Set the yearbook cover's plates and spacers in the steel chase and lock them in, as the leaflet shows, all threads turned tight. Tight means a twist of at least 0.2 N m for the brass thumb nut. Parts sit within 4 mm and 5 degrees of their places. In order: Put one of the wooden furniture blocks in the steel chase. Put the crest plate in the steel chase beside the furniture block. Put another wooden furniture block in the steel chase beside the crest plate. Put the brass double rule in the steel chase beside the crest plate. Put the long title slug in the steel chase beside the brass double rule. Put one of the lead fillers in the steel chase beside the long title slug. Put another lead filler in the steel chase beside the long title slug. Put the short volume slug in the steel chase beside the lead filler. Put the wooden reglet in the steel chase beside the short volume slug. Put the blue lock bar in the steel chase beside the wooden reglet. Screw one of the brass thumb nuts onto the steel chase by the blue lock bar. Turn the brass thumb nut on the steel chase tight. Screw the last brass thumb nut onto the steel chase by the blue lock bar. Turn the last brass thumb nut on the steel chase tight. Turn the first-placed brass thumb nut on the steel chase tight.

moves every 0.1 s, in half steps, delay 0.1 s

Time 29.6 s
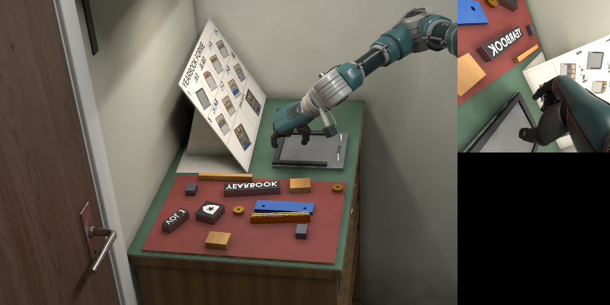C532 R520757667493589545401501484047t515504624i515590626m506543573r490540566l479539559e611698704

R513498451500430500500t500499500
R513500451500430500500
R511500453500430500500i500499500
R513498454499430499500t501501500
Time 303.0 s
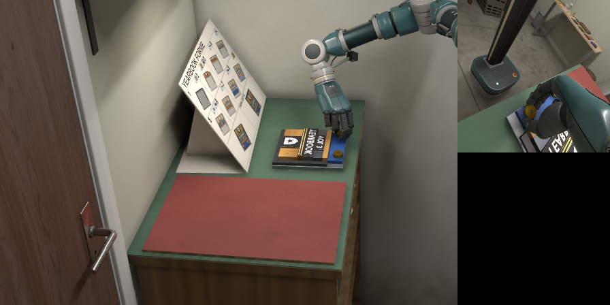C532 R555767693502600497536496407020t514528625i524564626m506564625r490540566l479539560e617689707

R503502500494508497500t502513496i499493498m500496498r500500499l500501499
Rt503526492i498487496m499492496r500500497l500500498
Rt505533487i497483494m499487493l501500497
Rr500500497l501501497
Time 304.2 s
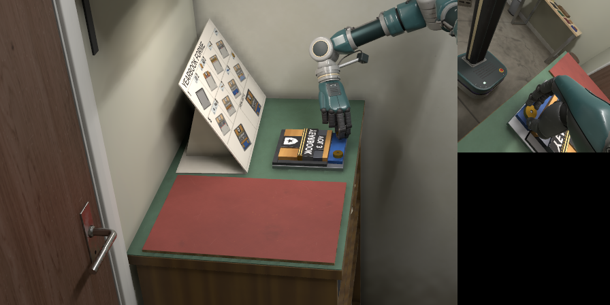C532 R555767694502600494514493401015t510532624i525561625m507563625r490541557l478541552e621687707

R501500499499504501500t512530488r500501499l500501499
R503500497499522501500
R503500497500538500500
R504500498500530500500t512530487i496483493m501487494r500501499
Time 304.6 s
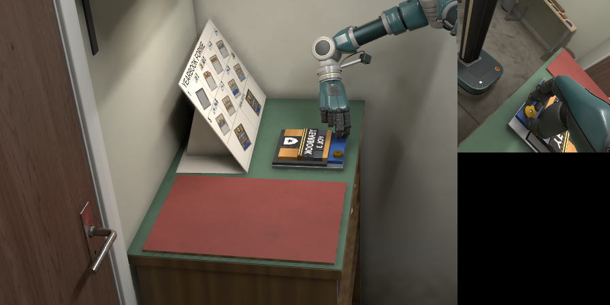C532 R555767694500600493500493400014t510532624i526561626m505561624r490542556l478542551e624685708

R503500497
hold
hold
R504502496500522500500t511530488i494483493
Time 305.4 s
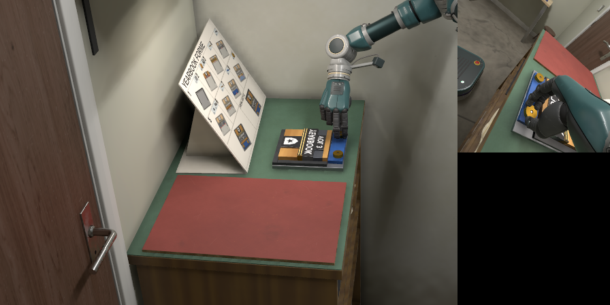C532 R556767693498600493476493403015t513532624i525560625m506563625r490543556l478542551e629680708

R500502497500522500500
R500502497500540500500
R500500497500532500500
Rt514530487i496485494m499484493
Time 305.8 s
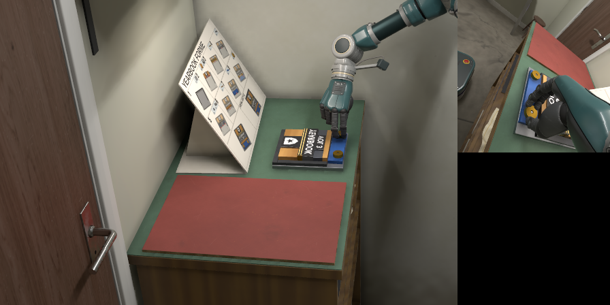C532 R556767693498600494459493409015t511532624i525559625m507564625r490543556l478542551e632677708

R499500499
hold
R499500499500506503500
R499500499500524503500t516530487
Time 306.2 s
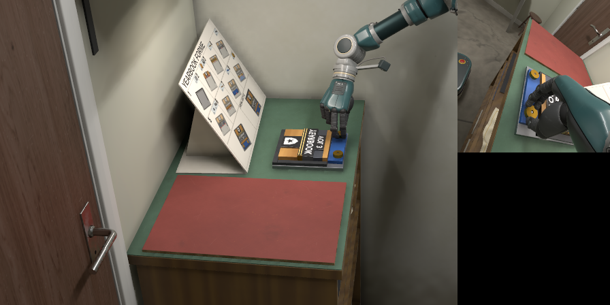C532 R556767693497600494458493410014t511532624i525559625m507564625r490543556l478542551e633677708

R499500499500540500500e523486499
R499500499500530500500
hold
hold
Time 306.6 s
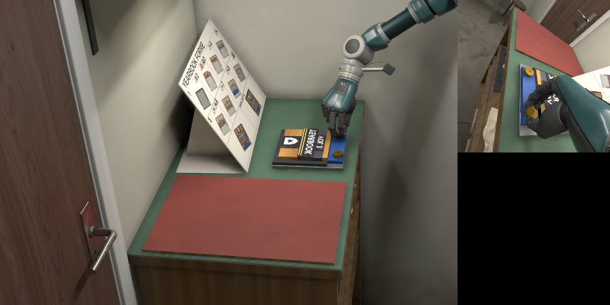C532 R556767693496600494443493418015t511532624i525559625m507564625r490543556l478542551e636674708

R496502499500504500500t513523491i497488495m499487494
Rt505508498i499496498m499495498
Rt500499500i500501500m500501500
R497498497t500499500i499502500m500501500
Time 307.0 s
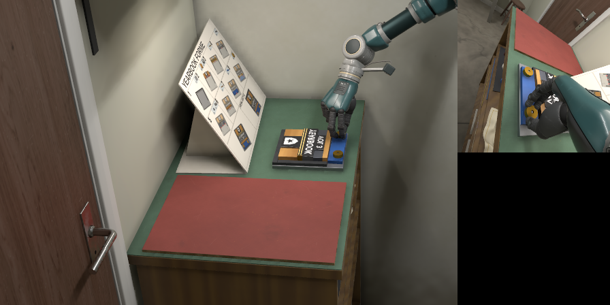C532 R556767693496600494442493419016t511531624i526560625m506565625r490543556l478542551e636674708

R499484499t501498500i499502500m500502500
R497466497503500500500t501498500i499502500m500502500
R497452492504492498500t501495500i500506500m500505500r500499501l500499501
R498452482504482498500t502495500i499506500m500503500r500497503l500500503
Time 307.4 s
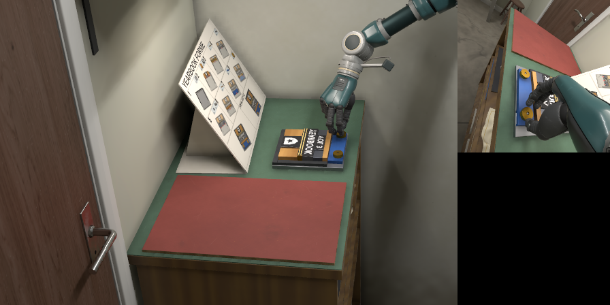C532 R555761693497600496443495418024t511527624i525564625m507568625r490542556l478542551e638672707

R496472472503468497500t503497500m500501500r500498506l500499504
R495492462503454497500i499502500l501497504
R489502451503442497500r500500503l501498504
R488504442504434498500r500500502l501499504
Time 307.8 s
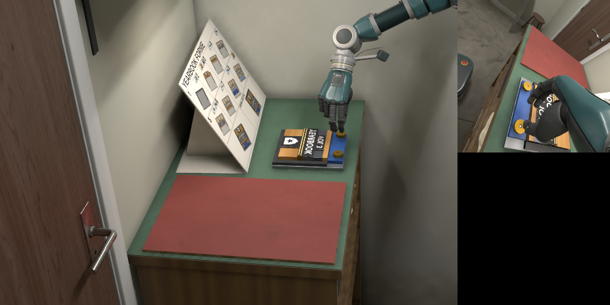C532 R554758686499600498472497404029t514524624i524569625m507569625r490540562l478539556e632677708

R488504440504430498500r500500502
R490504441503430500500t501500500r500500502
R491504448503438500500r500500502
R493506455503448500500r500500502e447528492
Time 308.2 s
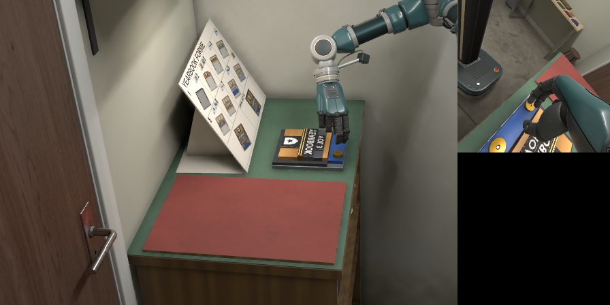C532 R551759674500600500522500402030t515524624i524569625m507569625r490540565l479539559e620687707

R496514466503462500500
R498520479501476501500
R502516489500488500500
hold
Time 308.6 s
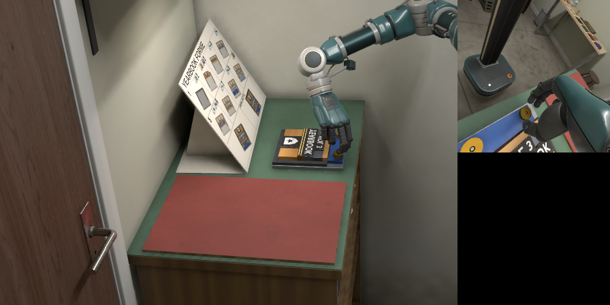C532 R550762669499600501541501409030t515524624i524569625m507569625r490540566l479539559e613690706

hold
R503516497500502500500
R503530497
R503522497
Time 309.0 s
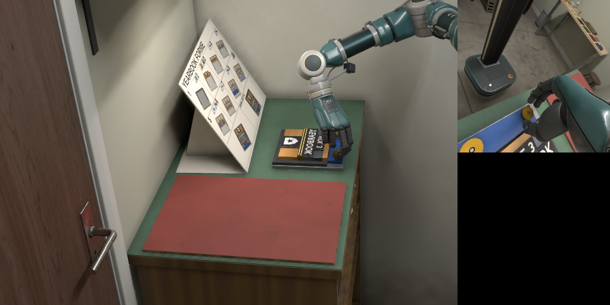C532 R550765669500600501541501409030t515524624i524569625m507569625r490540566l479539559e613691706

hold
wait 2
R501500499
R501500499497500497500t500503500i500496500m500495500
R501500499491502497500
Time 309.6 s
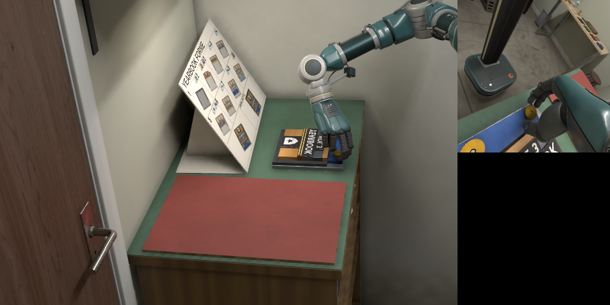C532 R550766669500600501541501409029t515524624i524569625m507569625r490540566l479539559e612692706

R499500499491504497500t500503501i500496500m500495500
R500500500496504499500t500503501i500496500m500495500
R501500499499504499500t500503500i500496500m500495500
R503502500496506499500t500505500i500501500m500500499
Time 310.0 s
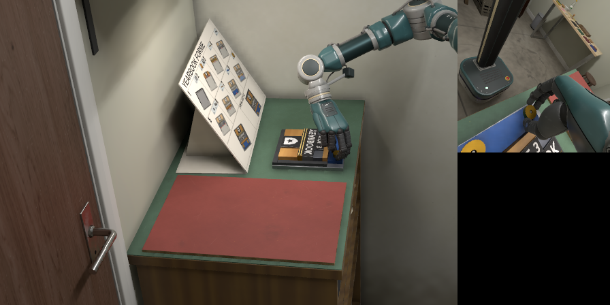C532 R550766669502600496539496408021t515528625i524564625m507563626r490540566l479539559e612692705

R503502500494508497500t500501500i499499500m500498500
Rt501512497i499493498m499493497r500500499l500500499
Rt503523492i498487496m499487495r500500497l500500498
Rt504531487i497483494m499483492l501500497
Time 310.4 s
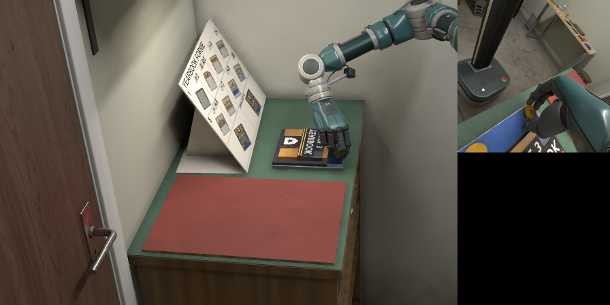C532 R550766669503600493535493407018t515530624i524563625m506562626r490540565l479539559e612692705

R501502499r500500497
Rt504529488r500500497l501501497
R503502497500510500500i498483494r500500497
R503502497500532500500r500500497l500500498
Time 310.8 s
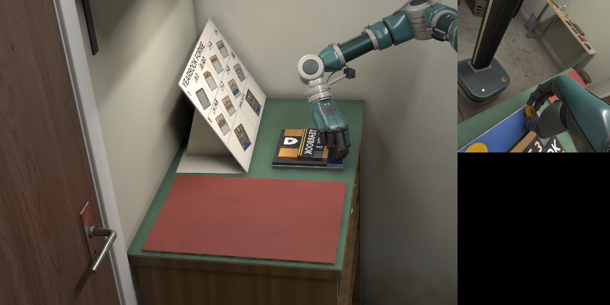C532 R550766669503600493534493406016t515531624i523563625m506561625r491540561l479540555e613692706

R504500498500536500500r500500497l500500498
hold
hold
Rt509529488i496485494r499501499l500501499
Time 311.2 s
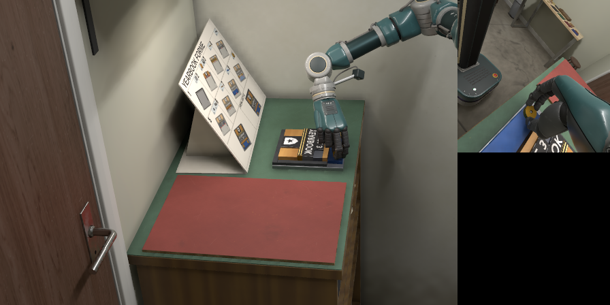C532 R550767669502600493517493402015t512531624i525561625m506561625r491540558l479540553e617690707

hold
R503500497500512500500
R503502497500532500500r500501499l500501499
R503500497500536500500
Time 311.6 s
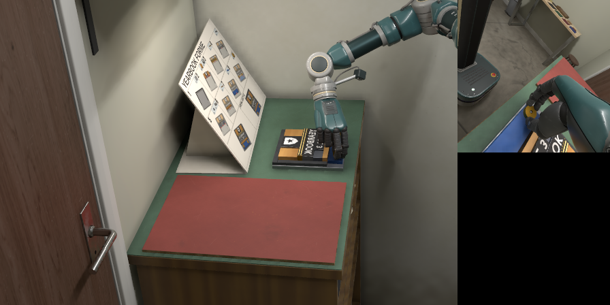C532 R550767669501600493507493401015t510531624i523561625m507562625r490541557l478541552e619688707

R501500499500522500500t512530488r500502499
hold
hold
R501500499499522501500t515530488i498486495m499483492
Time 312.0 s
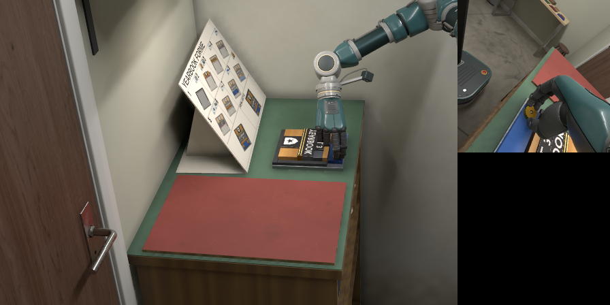C532 R550767669500600493498493400015t509531624i523561625m507562626r490542556l478542551e621687707

R503500497499540501500
R504500498500532500500
hold
Rt518530487m497481491
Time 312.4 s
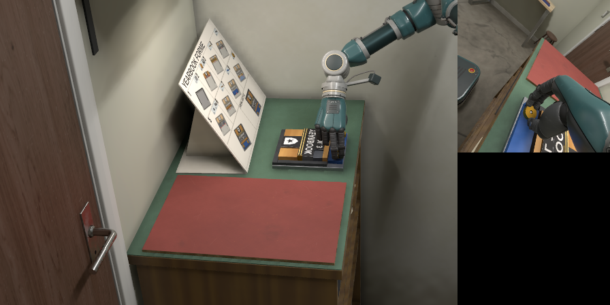C532 R550767669499600493480492402015t508532623i525560625m508562626r490542556l478542551e625684708

hold
R503500497500506500500t520530487
R503500497500522500500
R506500497500538500500
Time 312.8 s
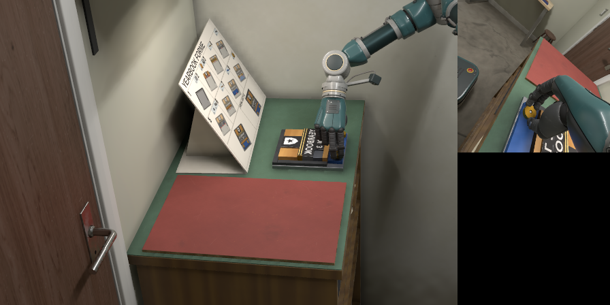C532 R550767669498600493474492404013t510532623i525562625m507559625r490542556l478542551e626683708

R508500497500530500500t519530487i495483493m498486492
hold
R507500496
Rt519528487i498480492m500492496
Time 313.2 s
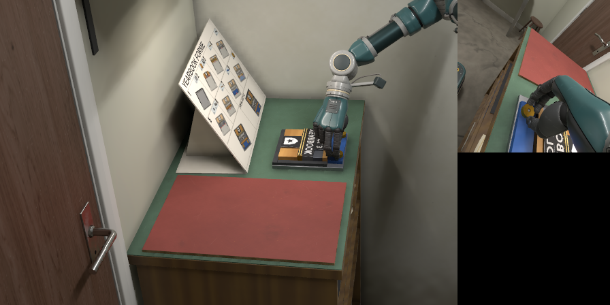C532 R549767670496600493462492408007t512534623i523564626m505549619r490542556l478542551e629681708

Rt513521492i498483495m500502502
R512498490504500496500t505507498i499494498
R512498487508496494500t500499500i499500500m500504502
R511496488508486494500t500498500i499500500m500505502
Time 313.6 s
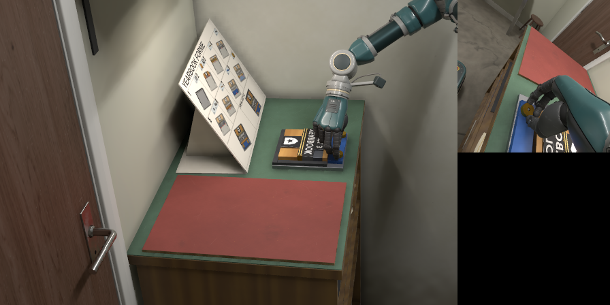C532 R549767670498600496462496408009t511533623i524566626m505548619r490542556l478542551e629681708

R511492488508474494500t500498500i499501500m500506502
R511490488506450497500t501498500i499501499m500506502
R511488488503430497500t501494500i500503499m500512503r500499501l500499501
R511492488500422497500t502494501i500503499m500518505r500497503l500499504
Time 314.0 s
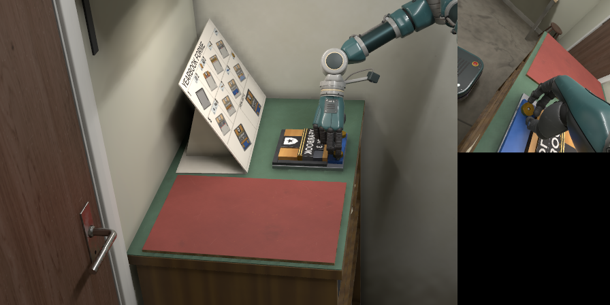C532 R550765669500600500494500400017t512530623i523569626m505555621r490542556l478541551e623685708

R501500496500428500500t502495501i501502500m501515504r500498506l500499503
R497508497500448500500t502498501i501498500l501499505
R497510497500470500500m501503501r500500503l501499504
R501506499500486500500t501500500m501500500r500500502l501499504
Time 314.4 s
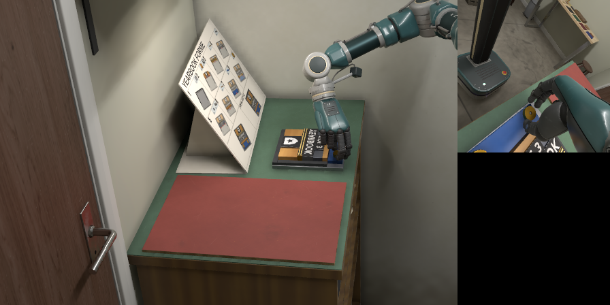C532 R550766669500600500532500405029t514525624i524569625m506569625r490540562l479540557e615692706

Rr500500502l500500502
Rr500500502
Rr500500502l500500501
Rt500503500i500497500m500498500
R499500499496502499500t500505500i500495500m500496500
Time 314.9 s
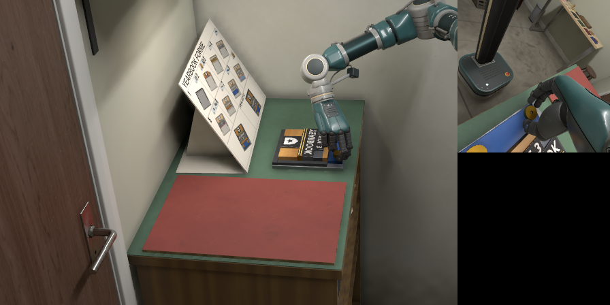C532 R550767669500600500534500406028t515525624i524569625m506569625r490540565l479539559e614692706

R497500500491502497500i500495500
R499500499493502499500t500504500i500495500m500496500
R503500497497504500500t500504500i500499500m500496501
R503502497496506499500t500499500m500496501
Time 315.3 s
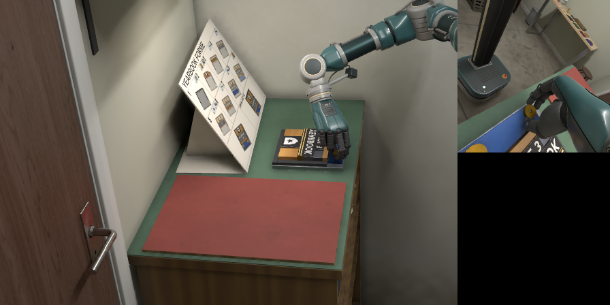C532 R550766669501600496532496406020t515529625i524565626m506564625r490540566l479539560e614693706

R501502499494508497500m500498500
Rt501513497i499492498m500496498r500501499l500500499
Rt502525492i498486496m499491495r500500497l501500497
Rt504532487i497482494m499486493
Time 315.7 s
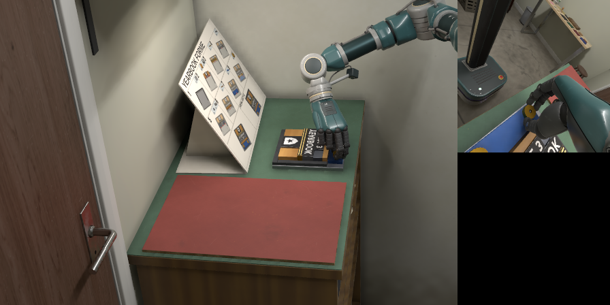C532 R550766669502600494529493404017t515530624i524564626m506562625r490540565l479539559e614693706

Rr500500497l501500497
R503502497499504499500r500500497
R503502497499522499500i497482494r500500497l500500498
R504502496500536500500r500500497l500500498
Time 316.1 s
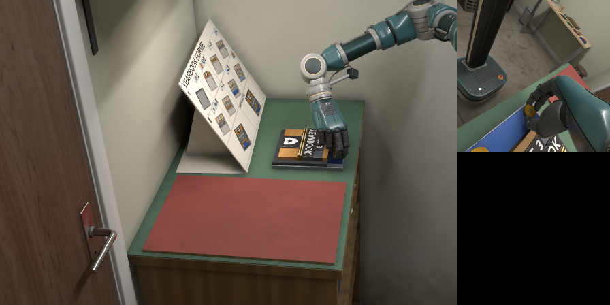C532 R550767669502600493526493404015t514532624i524564626m506561625r490540561l479539556e616692706

R504502496499528501500
R503502497499512501500r500501498l500501498
hold
Rt509530488r500501498l500501498
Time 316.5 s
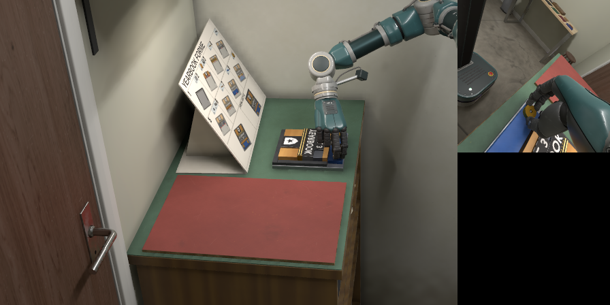C532 R550767669500600493510493401015t511532624i524562626m506562625r490541558l479540553e619690707

R501502496500504500500
R503502497500522500500
R503502497500538500500t510530487r499501499l500501499
R503502497500530500500
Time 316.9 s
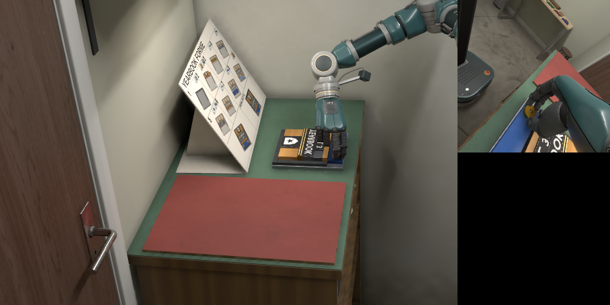C532 R550767669500600493496493400014t509532624i524561626m506562625r490541556l478541551e622687707

Rt513530488m499485493r499502499
hold
Rt515530488
R501500496500504500500
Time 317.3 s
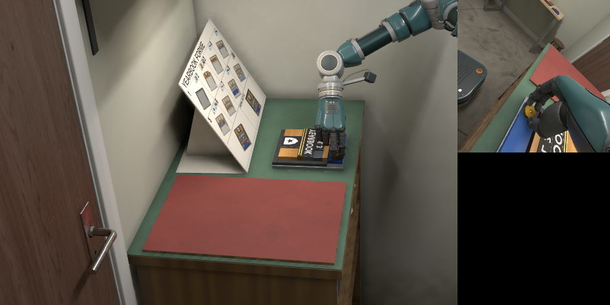C532 R550767669499600493491493401013t510533624i525562626m505560624r490543556l478542551e623687708

R504500496500522500500t514530487i496483493m501489494
R504500496500538500500
R507500496500530500500
Rt516530487i496481493m500490496
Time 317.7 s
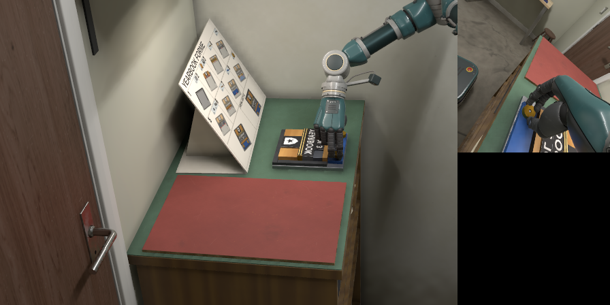C532 R550767669498600493474493404013t509533623i524563626m506559624r490543556l478542551e626683708

hold
hold
R504500496499524499500t518530487m500489495
R504500496499540499500
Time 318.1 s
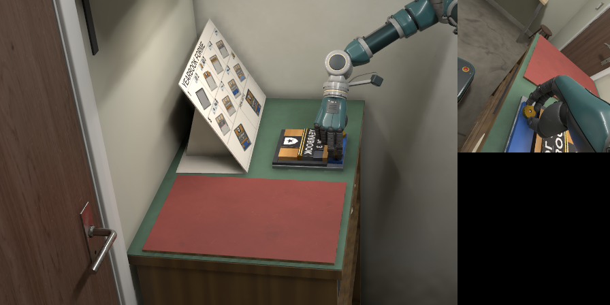C532 R549767669497600493467493406012t510533623i524563626m506558624r490543556l478542551e628682708

R508500494500530500500
R512500493500512500500t517529487i497480492m499493497
hold
Rm499498499
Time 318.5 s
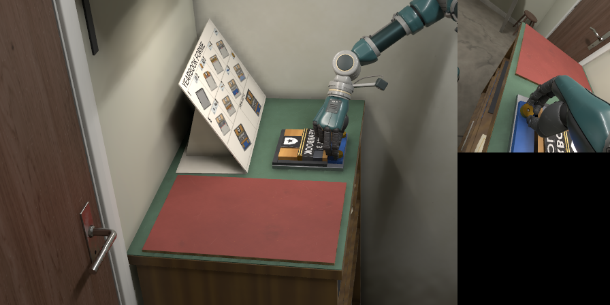C532 R549767669495600494455492411008t511535623i523563626m506553622r490543556l478542551e630679708

R511500491500500497500t514522491i498484494m500499499
R512500490504500496500t505508498i499494498m500501500
R511498488507496493500t500499500i499500500
R510494490508490494500t500498500i500501500m500502501
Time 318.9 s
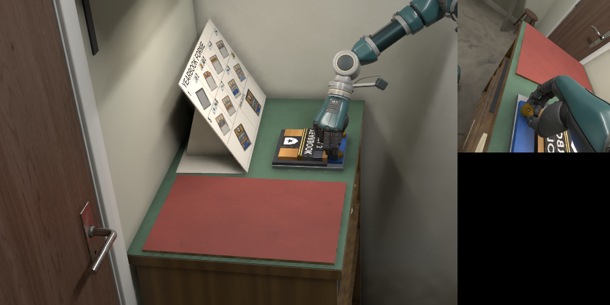C532 R549767670497600497455496411010t510534623i523565626m505553621r490543556l478542551e630680708

R510492490508480494500t501498500i500501500m501503501
R510490490507456496500t501498500i500501500m501505501
R508490491503434497500t502495500i500504499m501510501r500499501l500499501
R510494490500424497500t503493501i500505499m501516503r500499502e450540494
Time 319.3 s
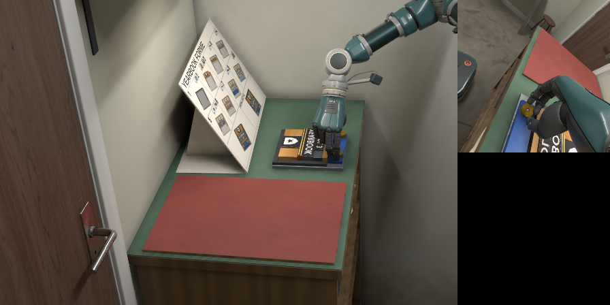C532 R549765670499600501483501402016t511530623i523568626m505555621r490543556l478541551e625685708

R511500491499426499500t503495501i500504499m502518504r500500505l501498505e445534492
R503508497500438500500t503497501i501500500m501515504r500499504l501499504e449532490
R500512500501452499500i500498500m500503501r500499506
R500508500501472499500i500497500m499497500l501499503
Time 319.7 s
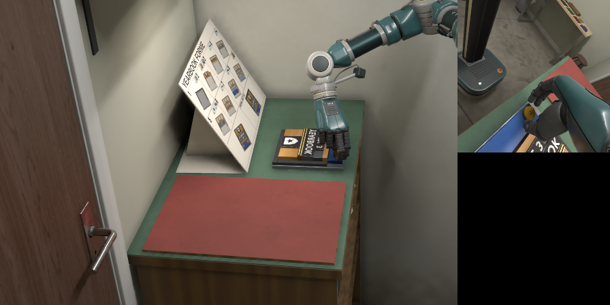C532 R550767669500600501528501404032t514525625i524570625m507573625r490541561l478540555e615691706

Rr500499504
Rr500500502l501499502
Rr500500502l500500502
Rt500503500i500497500m500498500
R501498499496502499500t500505500i500495500m500496500
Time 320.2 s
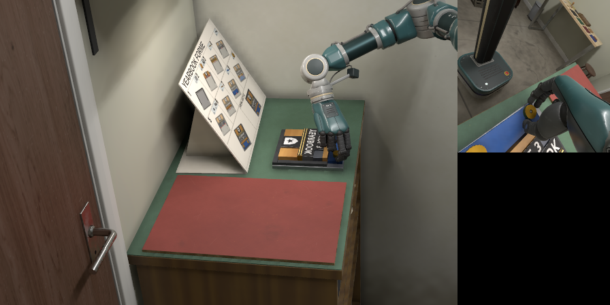C532 R550767669500600501532501405029t515525625i523568625m506569625r490540566l479539559e614692706

R503498500490504499500t500506500i500495500m500495500
R503500500491504497500t500505500i500495500m500495500
Rt500501500i500500499m500495500
R501502499496504499500i500500499m500495500
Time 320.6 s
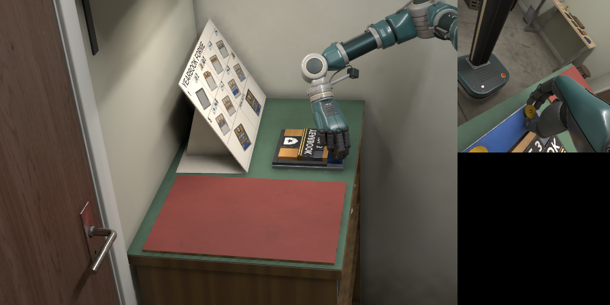C532 R550766669501600496530496405020t514529625i524565626m506564625r490541566l479539559e614692706

R501502499494508497500t501508498i499495499m500498499
R503502500496506499500t502520494i499489498m500494497r500500497l500501498
Rt504530489i498484496m500488494l501500497
Rt504531487i498483494m499486493r500500497l501501497
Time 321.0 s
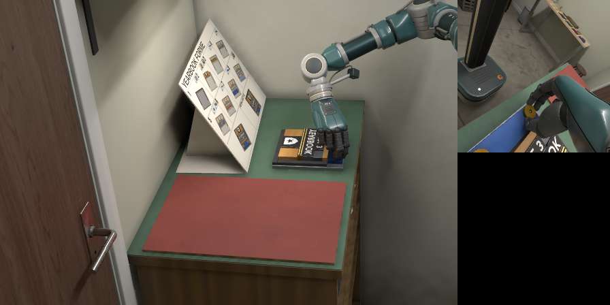C532 R550766669502600493527493404017t514531624i524564626m506562625r490541565l478539558e615692706

R503502497i497482493r500500497l501501497
R503502497500504500500t504530487r500500497
R503502497500522500500m500487494r500500497l500500498
R506502497500536500500r500500497l500500498
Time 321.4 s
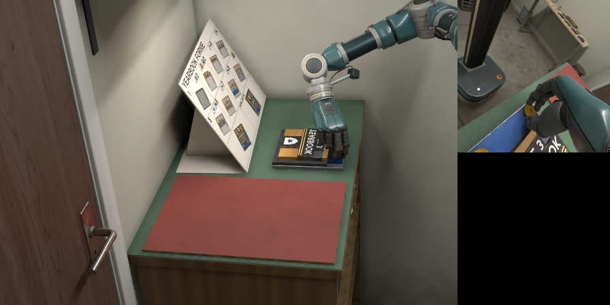C532 R550767669501600493524493403015t514532624i524563626m505561624r490541561l479540555e616691706

R506502497500528500500
R503502497t508530487i497483494r500501497l500501498
hold
hold
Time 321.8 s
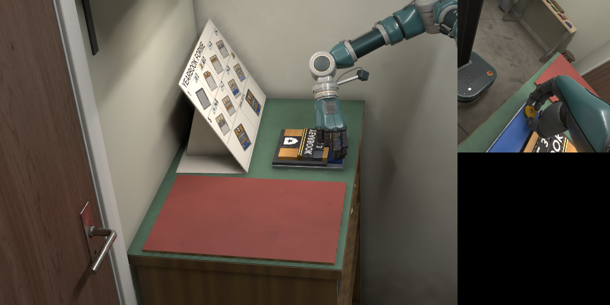C532 R550767669500600493508493401014t511532624i525562625m506562625r490541558l478541552e619689707

R503502497500522500500t510530487r500501499l500501499
R503502497500540500500
R503500497500532500500
R503500497
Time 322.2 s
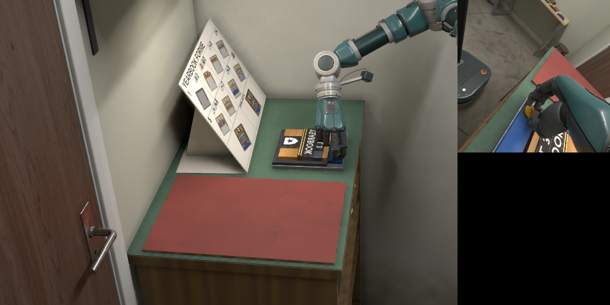C532 R550767669499600493491493401014t509533623i526561625m506562625r490542556l478542551e623686708

Rt514530488m500485493r500501499
hold
R504500496500504500500
R506500497500522500500
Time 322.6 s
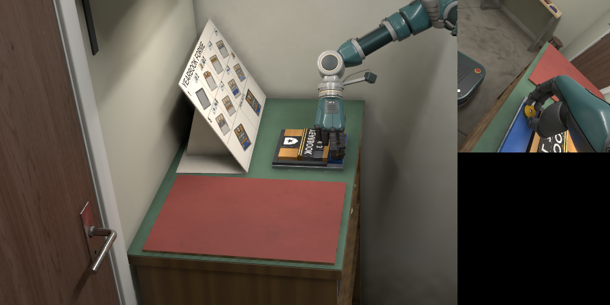C532 R550767669499600493489493401013t510533624i526562625m506561625r490543556l478542551e623686708

R506500497500536500500t514530487i495483493
R506500497500528500500
Rt517530487
R504500496500504500500
